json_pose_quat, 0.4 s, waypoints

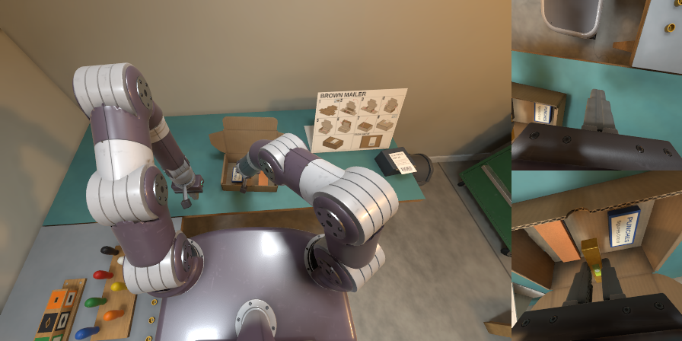R 476 14 856, 52 -2 -86, 6 100 2, 19. L 322 223 912, 0 0 -100, 0 100 0, 0. Base. Head -2 60. Camera 9 0 1628, 50 -2 -86, -3 -100 0
{"right": {"position": [0.476, 0.014, 0.856], "rotation": [0.267, 0.030, 0.963, 0.000], "gripper": 0.019}, "left": {"position": [0.322, 0.223, 0.912], "rotation": [0.000, -0.002, 1.000, -0.001], "gripper": 0.000}, "base": [0.000, 0.000, 0.000], "head": [-0.028, 1.041]}

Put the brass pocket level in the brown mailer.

{"right": {"position": [0.481, 0.015, 0.793], "rotation": [0.269, 0.029, 0.963, 0.004], "gripper": 0.011}, "left": {"rotation": [0.000, -0.002, 1.000, 0.000]}, "head": [-0.029, 1.038]}
